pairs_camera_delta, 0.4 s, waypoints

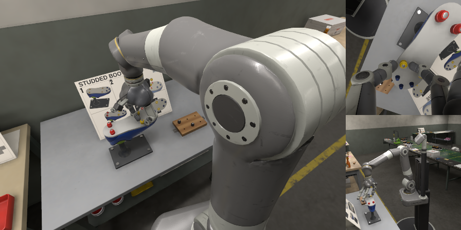R -122 16 654, 0 70 72, -85 -38 37, 24, tips 0 -25 176, 30 123 158, 0 22 178, -30 125 157. Base. Head -14 46. Camera 693, 0 -70 -72

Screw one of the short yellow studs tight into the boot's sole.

position x=+0 y=+0 z=+1 rotation rx=+0.0 ry=-0.4 rz=-0.5 grip=-8 thumb thumb_x=+0 thumb_y=+5 thumb_z=+0 index index_x=+0 index_y=+2 index_z=-1 middle middle_x=+0 middle_y=-4 middle_z=+0 ring ring_x=+0 ring_y=+0 ring_z=+0 | base forward=+0 left=+0 turn_left=-0.1 | head pan=+0.5 tilt=+0.0
